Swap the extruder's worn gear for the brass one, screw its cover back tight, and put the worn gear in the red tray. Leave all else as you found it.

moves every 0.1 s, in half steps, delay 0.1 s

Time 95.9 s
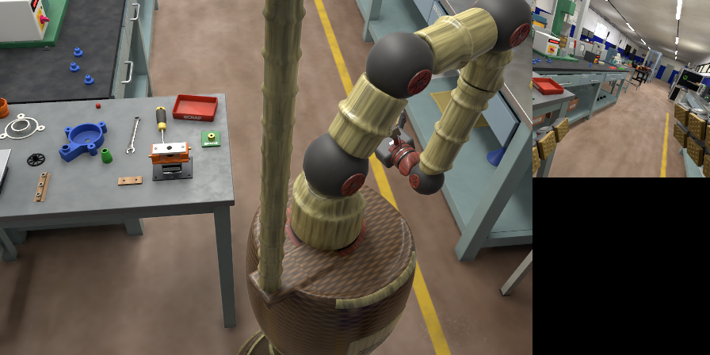C548 R570728516452507588580461546132e610618455

B520430564
B520430565
B521429565
B521429565
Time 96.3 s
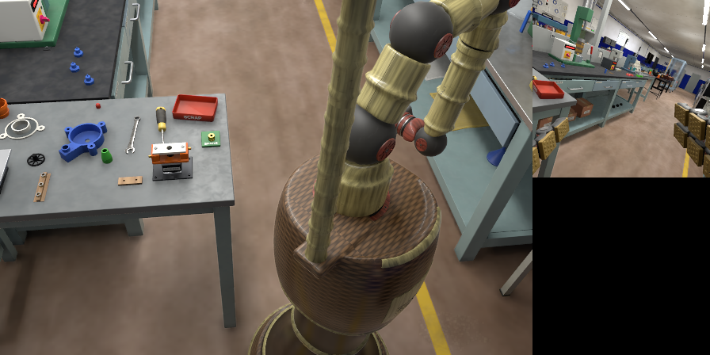C548 R569728542437507578570461560132e618618489

B520429564
B520430564
B520431563
B519433562
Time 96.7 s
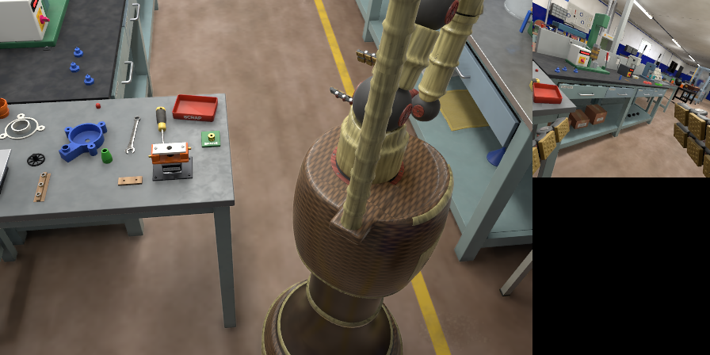C548 R563728568424507565558461571132e621618525

B518434561
B518436559
B518438557
B517441554
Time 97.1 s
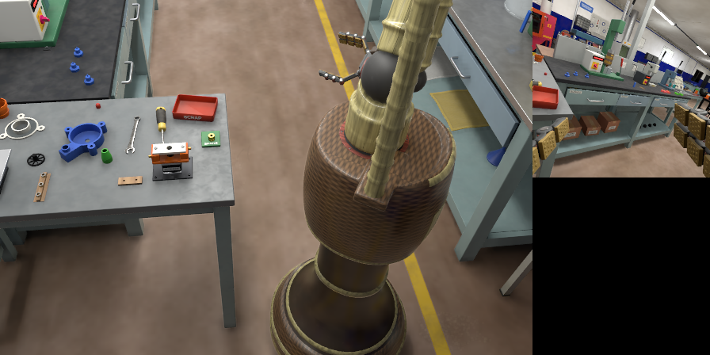C548 R553728590415507552545461580132e618618558

B516443552
B515446549
B514449547
B512453544
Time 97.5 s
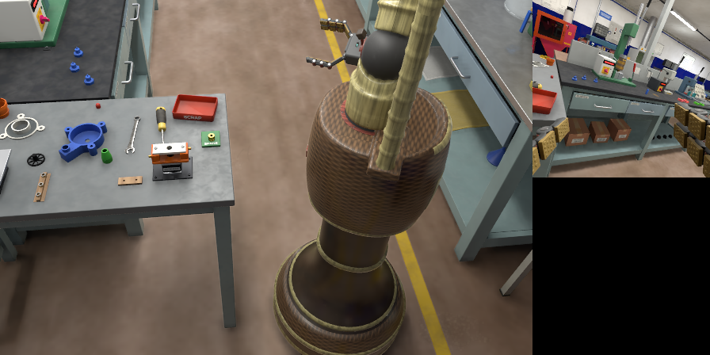C548 R542728608408507539533461586132e610618586

B511456540
B510460536
B510463533
B509468530
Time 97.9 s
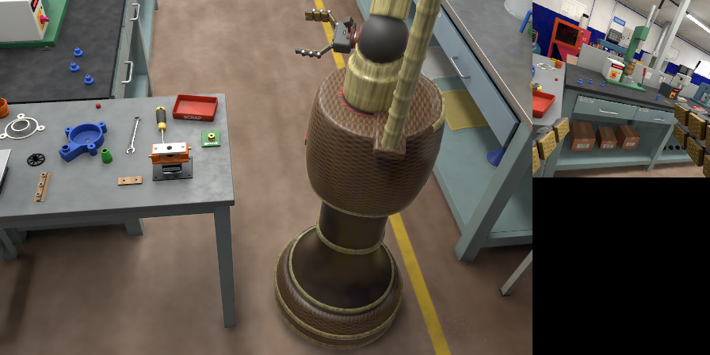C548 R532728621404507529524461589132e602618607

B507472526
B505477521
B504481517
B504485513
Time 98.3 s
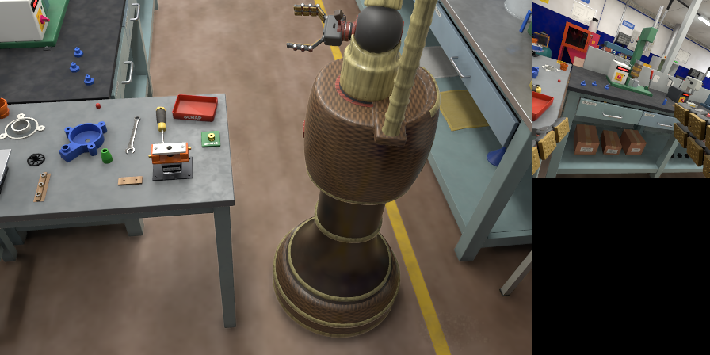C548 R524728628403507522518461591132e595618620

B503490509
B501495505
hold
hold
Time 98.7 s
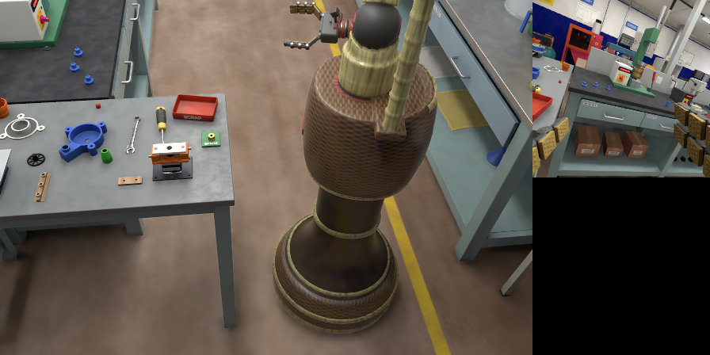C548 R522728630402507520515461591132e592618625

hold
hold
hold
hold
